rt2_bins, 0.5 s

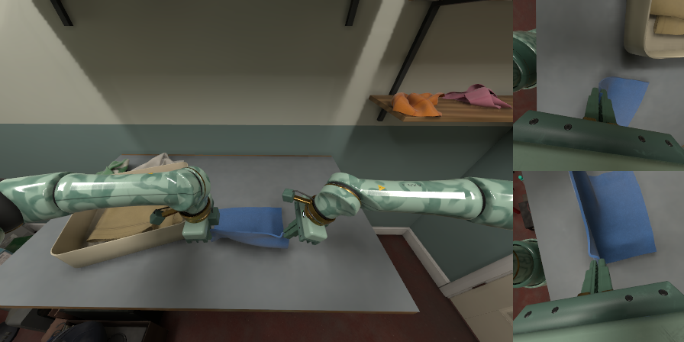R 417 -92 101, 10 42 -90, 100 -4 9, 2. L 411 138 106, 9 0 -100, 100 4 9, 3. Base. Head 0 40. Camera 154 0 556, 77 0 -64, 0 -100 0

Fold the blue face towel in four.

0 187 129 125 128 151 127 255 174 129 125 128 153 128 254 128 128 128 128 128
